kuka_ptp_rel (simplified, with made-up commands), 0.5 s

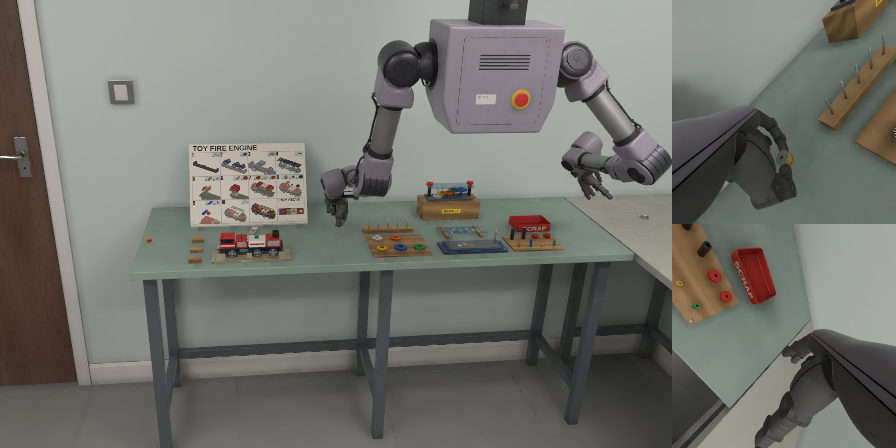R joints -26 41 110 0 -66 6, 321 -551 192, -23 -61 -76, 95 2 -30, 96, tips 15 -12 123, 26 105 124, 5 106 125, -16 106 122, -40 102 103. L joints 9 6 69 23 -45 -28, 511 292 33, -1 0 -100, -96 29 1, 6, tips 15 -30 108, 22 -58 110, 5 -43 64, -12 -42 56, -27 -39 52. Torso joints 646. Base. Camera -1591 606 934, 91 -13 -39, -13 -99 2

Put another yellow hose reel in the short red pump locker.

R: PTP_REL {A1 0.01, A2 0.05, A3 0.00, A4 0.03, A5 0.00, A6 0.02}
L: PTP_REL {A1 -9.89, A2 9.88, A3 18.51, A4 -3.57, A5 -5.66, A6 22.26}
L: GRIP(0.0)
L: SET_middle({middle_x 0.0, middle_y -0.5, middle_z -1.0})
L: SET_ring({ring_x -0.2, ring_y -1.2, ring_z 0.0})
L: SET_little({little_x -0.3, little_y -1.0, little_z -1.2})
